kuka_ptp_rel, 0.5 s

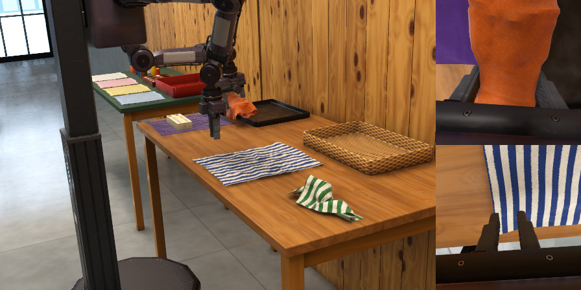R joints 87 53 -135 121 -47 -24 -29, 292 -229 91, 0 1 -100, -5 -100 -1, 23. L joints 21 5 -8 72 -45 -81 -39, 560 160 84, 14 0 -99, 99 -1 14, 66. Torso joints 879. Base. Camera -367 -1773 588, 38 87 -30, 91 -41 -6

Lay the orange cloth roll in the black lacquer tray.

R: PTP_REL {A1 0.00, A2 0.06, A3 -0.02, A4 0.06, A5 0.02, A6 -0.05, A7 -0.02}
L: PTP_REL {A1 4.77, A2 5.61, A3 0.25, A4 -6.80, A5 1.76, A6 8.27, A7 -3.82}
L: GRIP(64.0)
